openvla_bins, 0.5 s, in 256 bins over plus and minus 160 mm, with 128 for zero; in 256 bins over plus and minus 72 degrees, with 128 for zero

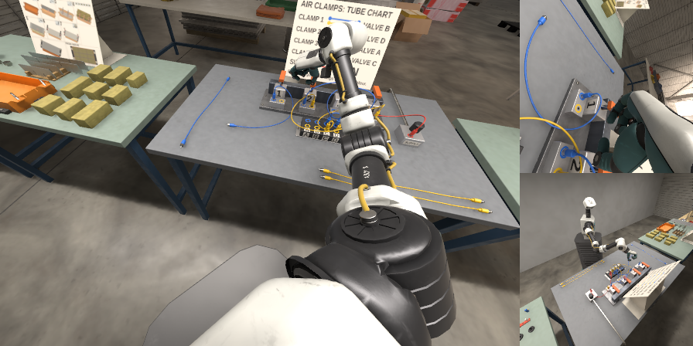R 171 -365 693, 11 21 97, -89 -42 19, 13, tips 17 27 106, 17 67 108, 6 43 74, -10 40 66, -22 39 60. Base. Camera 504, 6 -57 -82

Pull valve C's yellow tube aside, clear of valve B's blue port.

189 181 153 97 124 148 34 128 128 128 128 128 128 128 128 128 128 128 128 128 128 128 128 128 128
